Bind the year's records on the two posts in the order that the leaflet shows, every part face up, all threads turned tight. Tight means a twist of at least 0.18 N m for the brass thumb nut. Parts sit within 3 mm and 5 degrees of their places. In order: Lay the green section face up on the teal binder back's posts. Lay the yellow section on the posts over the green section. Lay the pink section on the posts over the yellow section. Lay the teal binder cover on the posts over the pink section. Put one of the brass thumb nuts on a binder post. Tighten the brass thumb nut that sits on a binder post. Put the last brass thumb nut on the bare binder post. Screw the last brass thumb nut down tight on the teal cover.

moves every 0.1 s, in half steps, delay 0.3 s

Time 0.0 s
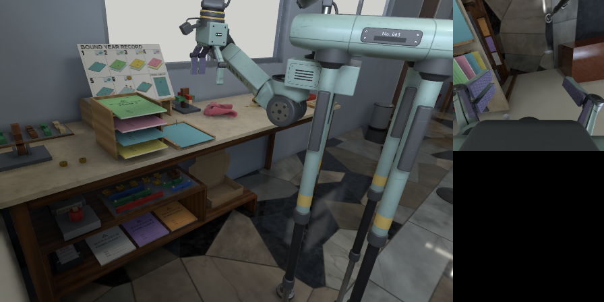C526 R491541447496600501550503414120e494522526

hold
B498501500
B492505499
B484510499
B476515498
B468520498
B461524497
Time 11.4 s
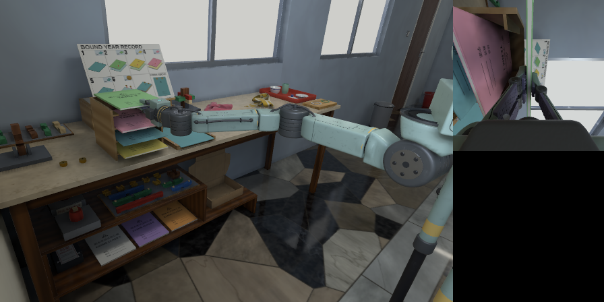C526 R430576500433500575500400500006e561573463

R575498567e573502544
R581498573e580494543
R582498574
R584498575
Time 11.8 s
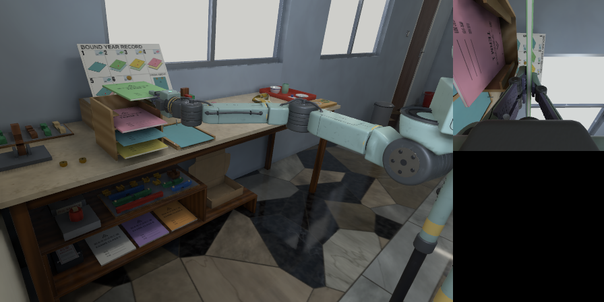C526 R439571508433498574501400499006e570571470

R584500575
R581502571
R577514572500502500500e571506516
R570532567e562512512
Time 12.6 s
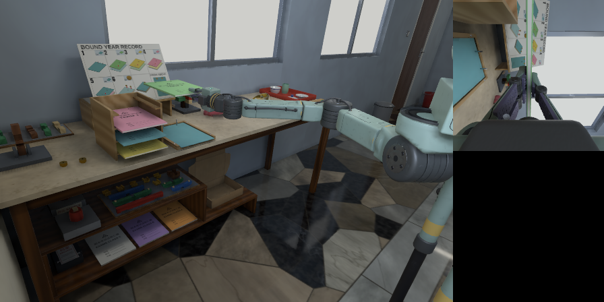C526 R472574538433499574501400499006e603572482

R495598502496500499500
R497588503497500497500
R499570502
R499544502500502500500
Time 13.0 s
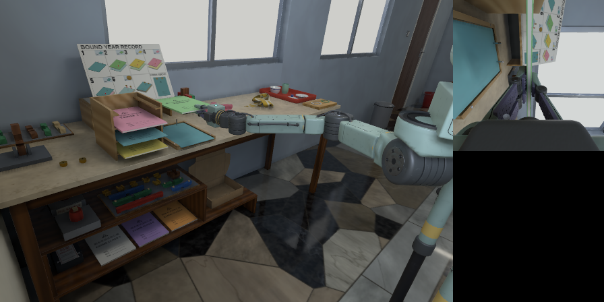C526 R476595543433503575498400502007e605584481

R500528500
R501518498
R500512500
R500508500
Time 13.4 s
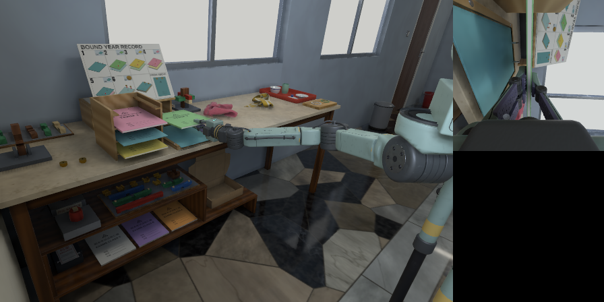C526 R475610543434505575496400504007e603592479

hold
hold
hold
hold
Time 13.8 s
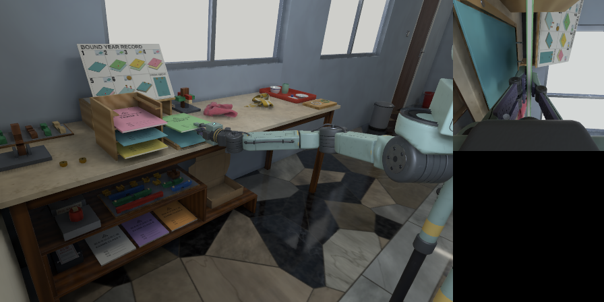C526 R475613543434506575496400504007e603594478

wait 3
R500500500
R500504500
R498508499
R498506499
Re497494501
R503500499
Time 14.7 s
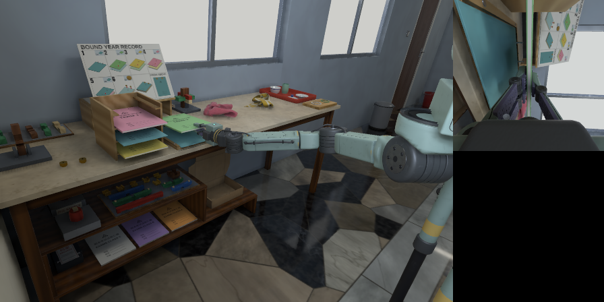C526 R475614543434506575496400504007e603595478

hold
hold
R500504500
R498512499
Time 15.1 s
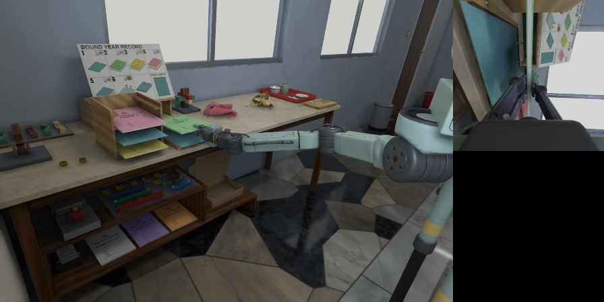C526 R475615543434505575496400504007e602594478

R498516499
R500518500
R502520501
R500526500
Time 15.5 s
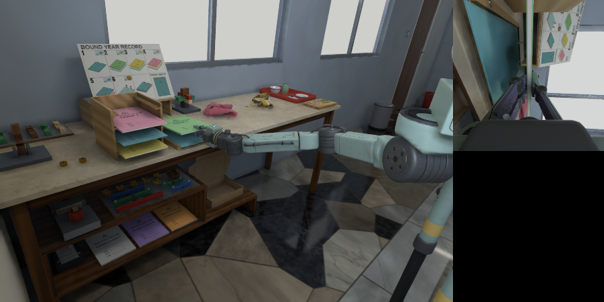C526 R475616543434506575496400504007e602595478

R500526500
R500524500
hold
R501502498
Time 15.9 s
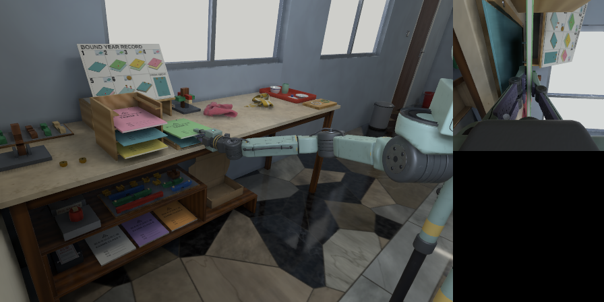C526 R475621543434505575496400504007e602598477

hold
hold
R500498500500498500510
R500498500500498500509
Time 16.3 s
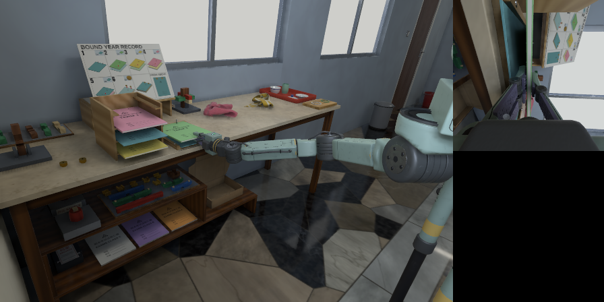C526 R475624543434506575496400504007e601600476

hold
hold
R500500500498500499508
R499494504489500489500
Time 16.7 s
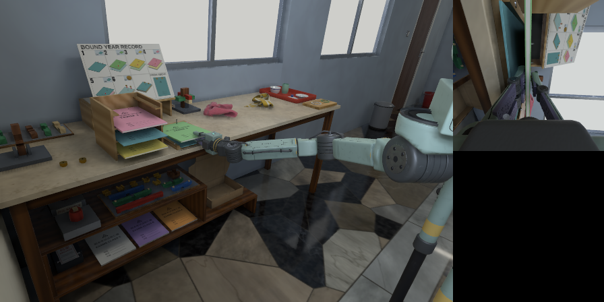C526 R475624543434506574496400504014e602600476

R497488503478500480514
R499486502472500474500
R505488493470500473500
R517490479473500476500
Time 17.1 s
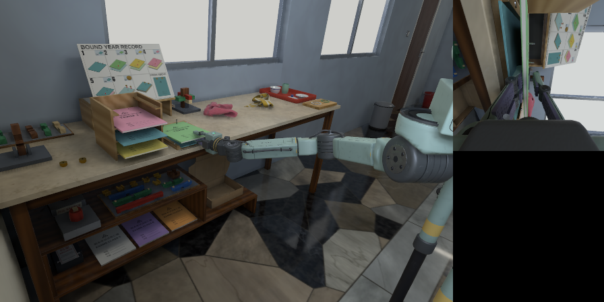C526 R475624543434510574493400507019e602598477

R530494463478500480500e522428511
R543498453e539454509
R545494447495502496500
R538494438499500502500
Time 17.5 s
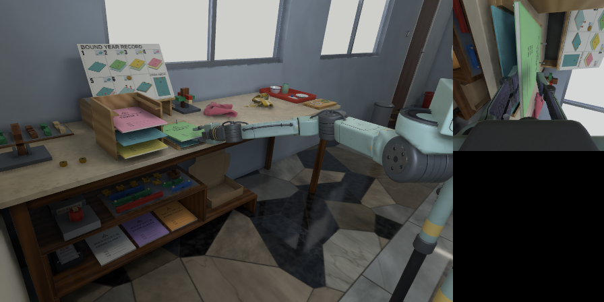C526 R476621542438535570476406526030e601580481

R519494430505500504497
R479502429510500508500
R438508428513500512496e445544491
R417512428516500515500e424550485
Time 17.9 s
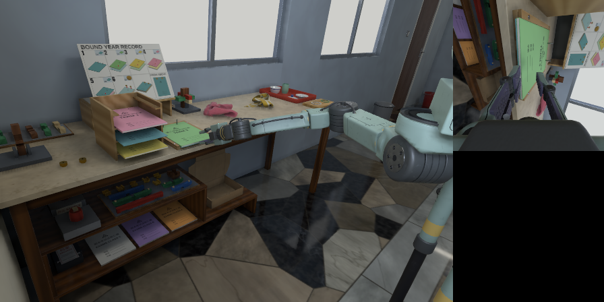C526 R485620530439542568472409531030e610574482

R416510430517500516500e420550479
R418508430517500516500e416550473
R420508431516500515497e414544468
R419510429516500515500e414542461
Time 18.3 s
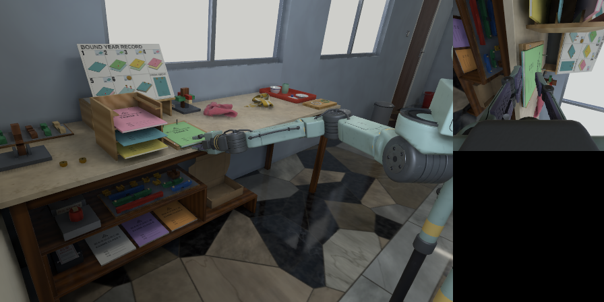C526 R476621516437532571479405523025e602582481

R422510432516500515500e415536455
R416510436516500515500e411534447
R418508452516500513500e413526443
R422506479511500511500e423516445
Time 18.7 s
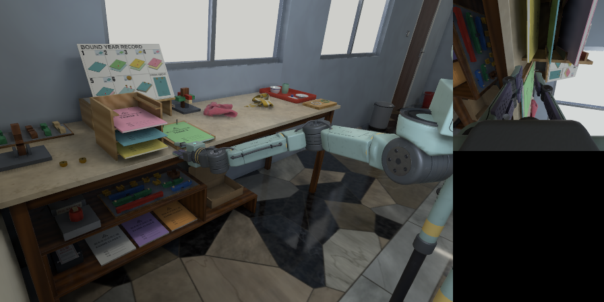C526 R459623502434516574489401512022e585591474

R429504510508500507497
R440500536
R450502545
R463500543
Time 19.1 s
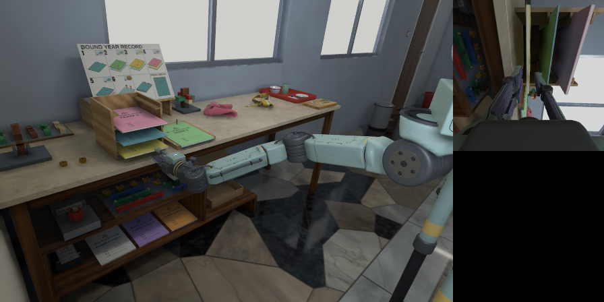C526 R441625491434502575499400502022e566596463

R474500533
R485498520
hold
hold
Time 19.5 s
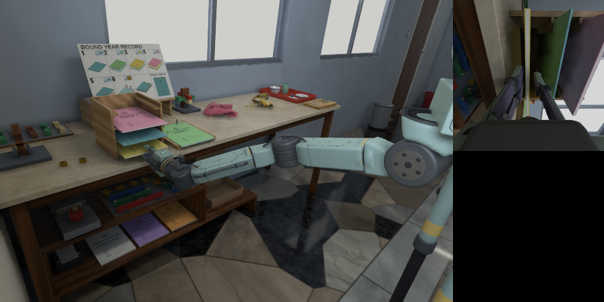C526 R430625499434499575500400499019e557597454

R501500503
R501500503500500500480
hold
hold
